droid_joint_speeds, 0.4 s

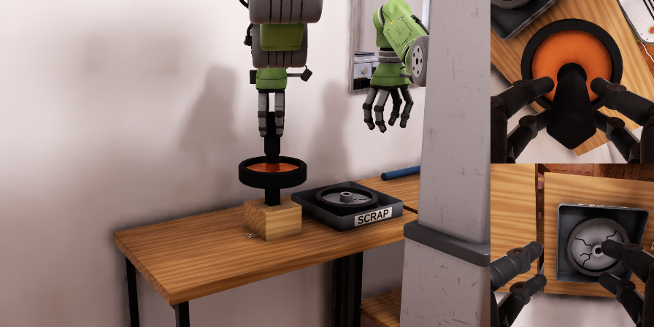R joints 31 -2 47 64 126 141 4, 460 -428 969, 0 0 -100, -1 100 0, 55, tips 18 -35 147, 18 36 147, -18 35 147, -18 -35 147. L joints -35 41 8 53 134 128 128, 546 -134 983, 0 0 -100, -75 66 0, 33, tips 19 24 146, 18 -25 146, -18 -25 146, -18 25 146. Torso joints 827. Base. Camera -495 673 1274, 79 -55 -27, -58 -82 -2

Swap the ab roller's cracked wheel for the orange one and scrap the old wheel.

[0.00, 0.00, 0.00, 0.00, 0.00, 0.00, 0.00, 0.57, 0.000, 0.000, 0.000, 0.000, 0.000, 0.000, 0.000, 0.000, 0.000, 0.000, 0.000, 0.000, 0.00, 0.00, 0.00, -0.01, 0.00, 0.00, -0.03, 0.83, 0.000, -0.009, 0.000, 0.000, 0.011, 0.000, 0.000, 0.011, 0.000, 0.000, -0.011, 0.000, 0.000, 0.000, 0.000, 0.000]
